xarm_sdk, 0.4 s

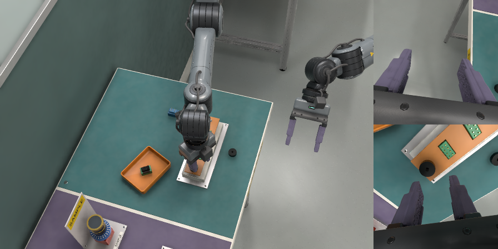R 660 -215 108, 0 0 -100, -77 64 0, 40. L 592 70 150, 74 -13 -66, -17 -99 0, 68. Base. Camera 1259 -64 1302, -51 -15 -85, -15 98 -8
right.set_servo_cartesian([660.0, -215.0, 108.3, -179.9, 0.0, -129.7])
right.set_gripper_position(359)
left.set_servo_cartesian([592.2, 70.5, 149.7, 179.6, -48.8, -9.5])
left.set_gripper_position(619)
base.move(0.0, 0.0, 0.0)

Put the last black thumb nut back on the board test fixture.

right.set_servo_cartesian([642.7, -196.7, 103.0, -179.9, 0.4, -83.0])
left.set_servo_cartesian([591.9, 70.6, 149.6, 179.6, -48.8, -9.5])
base.move(0.0, -0.1, 0.0)
